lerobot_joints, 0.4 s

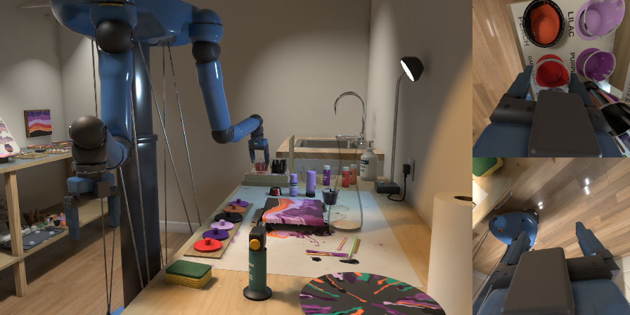R joints 45 9 104 0 -113 -45, 363 -499 132, 0 0 -100, 1 -100 0, 94. L joints 97 13 90 0 -88 0, 20 704 94, -3 26 -97, 99 12 0, 74. Torso joints 757. Base. Camera 1138 -967 426, -60 78 -15, 79 61 -1
{"right_j1.pos": 45.1, "right_j2.pos": 8.9, "right_j3.pos": 103.7, "right_j4.pos": 0.2, "right_j5.pos": -112.6, "right_j6.pos": -45.3, "right_grip.pos": 100, "left_j1.pos": 97.0, "left_j2.pos": 12.8, "left_j3.pos": 90.2, "left_j4.pos": -0.2, "left_j5.pos": -88.1, "left_j6.pos": 0.0, "left_grip.pos": 78, "t1.pos": 756.9, "forward.pos": 0.0, "left.pos": 0.0, "turn_left.pos": 0.0}

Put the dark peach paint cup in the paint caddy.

{"right_j1.pos": 45.1, "right_j2.pos": 8.9, "right_j3.pos": 103.7, "right_j4.pos": 0.2, "right_j5.pos": -112.5, "right_j6.pos": -45.4, "right_grip.pos": 100, "left_j1.pos": 96.9, "left_j2.pos": 12.4, "left_j3.pos": 86.7, "left_j4.pos": -0.2, "left_j5.pos": -84.1, "left_j6.pos": 0.1, "left_grip.pos": 78, "t1.pos": 756.9, "forward.pos": 0.1, "left.pos": 0.2, "turn_left.pos": 0.0}
